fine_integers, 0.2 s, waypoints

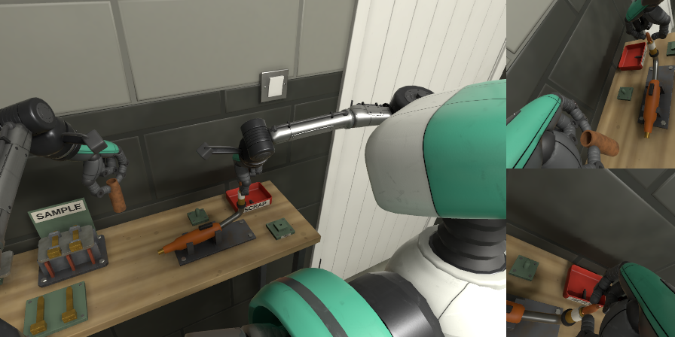R 516 65 152, 0 -1 -100, 96 -29 0, 7, tips 18 31 106, 18 62 107, 6 44 65, -10 43 57, -22 40 52. L 528 351 242, 0 0 -100, -70 72 0, 8, tips 18 -31 108, 18 -63 109, 6 -45 63, -10 -43 56, -22 -42 51. Base. Camera -53 342 639, 73 -39 -56, -47 -88 1
51588,6451,15161,25185,18636,-117,744,1812,3051,10615,1793,6153,10749,641,4437,6540,-989,4269,5715,-2164,4000,5208,52765,35114,24228,11819,-29085,24,815,1816,-3100,10774,1762,-6342,10944,640,-4487,6274,-1039,-4301,5561,-2191,-4154,5076,0,0,0

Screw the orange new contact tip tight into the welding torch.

51752,6495,15221,19113,24909,-125,679,1782,3195,10610,1769,6235,10736,641,4437,7140,-989,4069,6415,-2078,3921,5602,52753,35074,24268,11810,-29088,9,0,2025,-5793,8877,2381,-3619,8920,642,-4466,6259,-1059,-4334,5537,-2149,-4150,5075,12,-8,-1
